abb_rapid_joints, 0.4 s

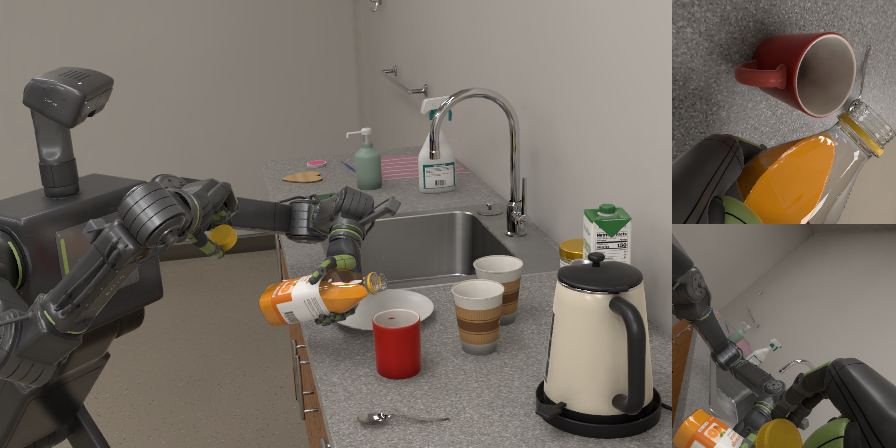R joints 83 20 -32 66 127 -98 -60, 471 -54 298, -9 62 -78, -46 67 58, 34, tips 16 23 125, 23 70 125, 6 72 125, -10 43 56, -22 41 51. L joints 49 61 -36 108 106 -65 118, 480 164 126, 8 -100 -4, -37 -7 93, 49, tips 13 -15 124, 22 -81 125, 4 -77 130, -12 -83 121, -27 -87 110. Torso joints 374. Camera 1398 -938 696, -60 75 -29, 79 61 -7
T_ROB_R: MoveAbsJ [82.5,20.2,-31.7,65.5,126.8,-98.1,-59.8], vmax, fine, tool0;
T_ROB_R: g_MoveTo 33.6;
T_ROB_R: Set_thumb [15.6,22.7,124.6];
T_ROB_R: Set_index [22.9,70.1,125.2];
T_ROB_R: Set_middle [6.1,72.4,125.2];
T_ROB_R: Set_ring [-10.1,43.1,56.0];
T_ROB_R: Set_little [-21.7,41.5,51.1];
T_ROB_L: MoveAbsJ [48.6,61.3,-35.5,108.2,106.1,-65.5,117.6], vmax, fine, tool0;
T_ROB_L: g_MoveTo 48.7;
T_ROB_L: Set_thumb [12.5,-15.2,123.6];
T_ROB_L: Set_index [21.5,-80.8,124.8];
T_ROB_L: Set_middle [3.8,-77.0,129.7];
T_ROB_L: Set_ring [-12.4,-82.7,121.2];
T_ROB_L: Set_little [-27.3,-86.6,109.8];
Set_torso [374.2];

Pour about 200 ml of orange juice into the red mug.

T_ROB_R: MoveAbsJ [82.5,20.2,-31.7,65.6,126.8,-98.1,-59.7], vmax, fine, tool0;
T_ROB_R: g_MoveTo 18.0;
T_ROB_R: Set_thumb [14.9,34.6,121.6];
T_ROB_R: Set_index [22.3,64.6,124.1];
T_ROB_R: Set_middle [6.1,67.8,124.0];
T_ROB_R: Set_ring [-10.2,43.4,55.8];
T_ROB_R: Set_little [-21.0,40.6,51.8];
T_ROB_L: MoveAbsJ [49.9,60.2,-36.4,106.2,108.2,-68.9,120.1], vmax, fine, tool0;
T_ROB_L: g_MoveTo 34.1;
T_ROB_L: Set_thumb [20.4,-65.6,103.8];
T_ROB_L: Set_index [20.5,-51.5,118.7];
T_ROB_L: Set_middle [4.9,-42.8,117.3];
T_ROB_L: Set_ring [-12.7,-77.0,120.8];
T_ROB_L: Set_little [-27.3,-85.5,110.1];
